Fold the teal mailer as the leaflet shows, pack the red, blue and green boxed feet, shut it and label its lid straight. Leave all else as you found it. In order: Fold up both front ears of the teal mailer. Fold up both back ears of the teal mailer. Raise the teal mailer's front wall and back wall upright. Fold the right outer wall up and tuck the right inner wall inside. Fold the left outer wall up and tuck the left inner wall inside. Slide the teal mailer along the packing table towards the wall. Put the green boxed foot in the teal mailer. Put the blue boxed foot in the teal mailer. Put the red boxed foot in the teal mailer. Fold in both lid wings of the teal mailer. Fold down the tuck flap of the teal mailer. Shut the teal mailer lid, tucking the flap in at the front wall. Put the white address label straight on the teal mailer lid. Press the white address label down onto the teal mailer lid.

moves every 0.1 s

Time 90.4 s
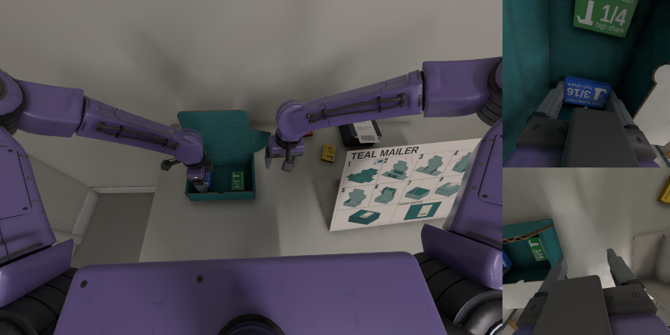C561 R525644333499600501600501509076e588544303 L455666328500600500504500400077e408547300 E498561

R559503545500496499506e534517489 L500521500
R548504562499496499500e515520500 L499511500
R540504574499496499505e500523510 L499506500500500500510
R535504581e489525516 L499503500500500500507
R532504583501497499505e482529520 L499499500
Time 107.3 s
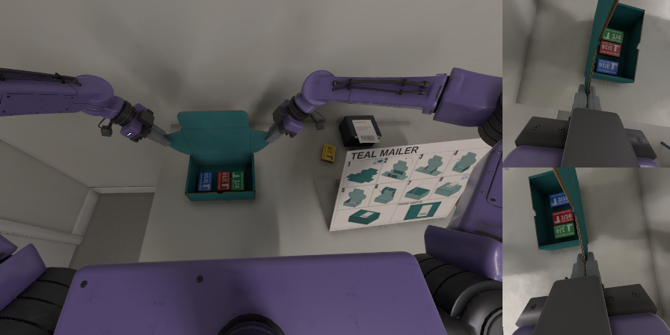C561 R512632350450587496496502600006e599554301 L430632347550587501504499400006e394533281 E498561

Re515543500
Re514543498
Re511544498
Re508544497 Le501499502
Re506543496
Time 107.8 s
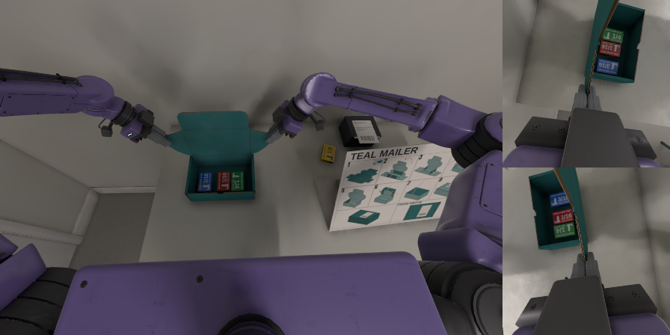C561 R512632349450587496496502600006e605571300 L430632347550587501504499400006e394533281 E498561

Re503542496
Re499545496
Re497545495
R499500500501503500500e498538494 L501501500500497500500
R499500499502509500500e502525492 L502500499501492500500
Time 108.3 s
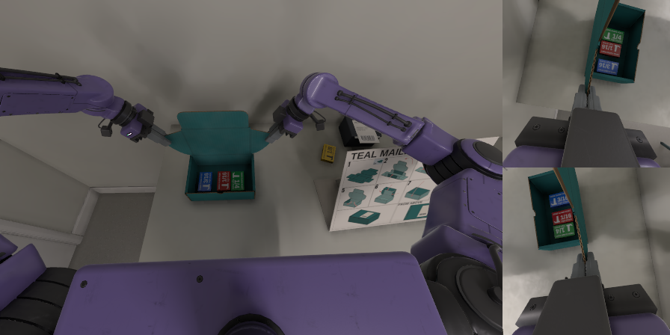C561 R512632349450587497498502600006e605587298 L430632347550587502505499400006e394532281 E498561

R498501497502519500500 L503500496502481500500
R496501494502533500500 L505501493501467500500
R492501491501547500500e510496492 L509501491501454500500
R487501488500557500500e501496500 L515500490500444499500
R481501489500562501500e487497512 L521501491500438499500
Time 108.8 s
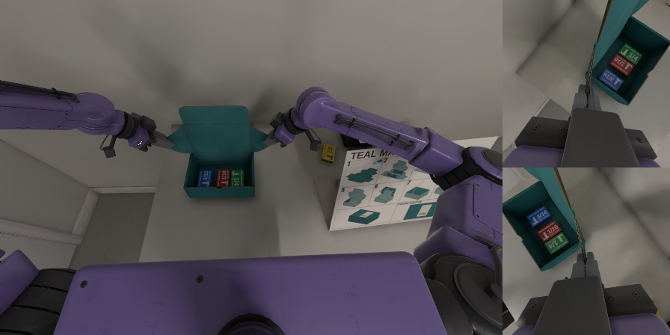C561 R511632347458587524549500587006e609589296 L433632345542586528555500416006e396525275 E498561

R476502492501564501500e471497525 L524501494500435500500
R473503497502565502500e454497535 L525502497501435500500
R471503501504563502500e439495540 L525503501502437500500
R471505505507558503500e434497537 L524505503505442499500
R475508506512548504500e438498529 L521508504511452498500
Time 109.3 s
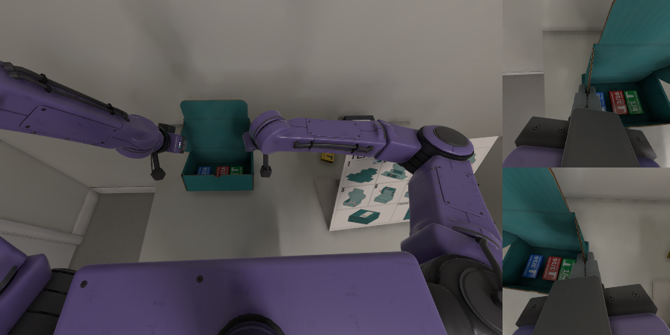C561 R500632346490585551598499521006e592587307 L443632345506585553599501487006e420513276 E498561

R481513505518537504500e449505519 L516513502517464497500
R487518503525524504500e465512510 L510517500524477497500
R492521501530513504500e478525501 L505521500530488498500
R496524501533506503500e485530496 L504523501534495499500
R499525500533502502500e488531494 L505524501534499499500
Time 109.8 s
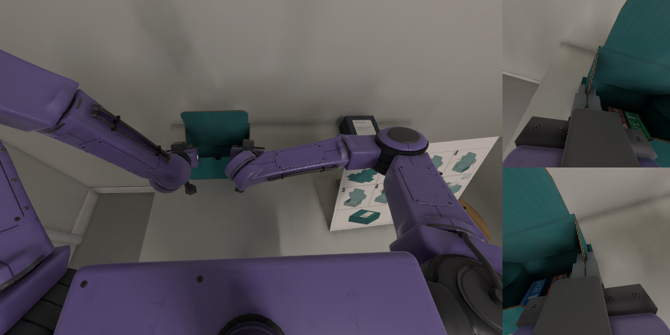C561 R497638347503565576600503493006e578592312 L446638345490564576599499514006e426524291 E498561

R500524501531500502500e488527494 L506523501530500499500
R500525501524499501500 L506524501524501498500
R499521505515499501500 L504520506515501498500
hold
L502502499
